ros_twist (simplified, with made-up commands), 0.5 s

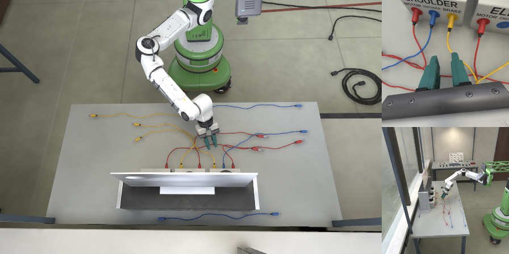R 963 41 92, 54 20 -82, 35 -94 0, 24. Base. Camera 1329 -16 1181, -39 -3 -92, 1 100 -4

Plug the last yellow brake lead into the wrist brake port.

twist: {linear: {x: -0.177, y: -0.148, z: -0.001}, angular: {x: 0.00, y: -0.01, z: 1.02}}
gripper: {position: 0.024}
cmd_vel: {linear: {x: 0.000, y: 0.000}, angular: {z: 0.000}}
